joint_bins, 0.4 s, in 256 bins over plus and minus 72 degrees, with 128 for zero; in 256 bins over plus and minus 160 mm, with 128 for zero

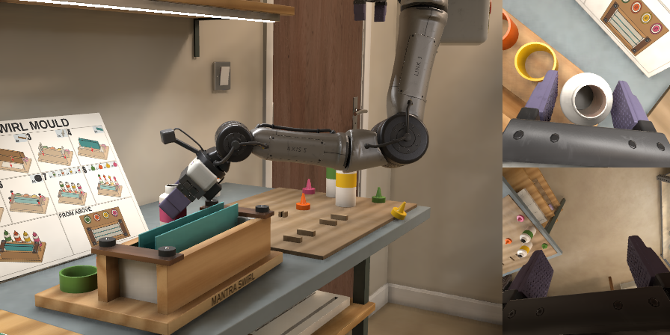R joints 32 131 -38 130 118 -70 40, 250 -500 516, 0 0 -100, -49 -87 0, 94. L joints 1 17 23 88 18 -51 -4, 489 535 106, 66 25 -71, 35 -94 -1, 66. Torso joints 739. Base. Camera -35 1707 388, 29 -94 -16, -96 -30 0

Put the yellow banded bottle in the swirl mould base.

128 128 128 128 128 128 128 255 124 127 129 138 128 123 130 179 128 128 128 128
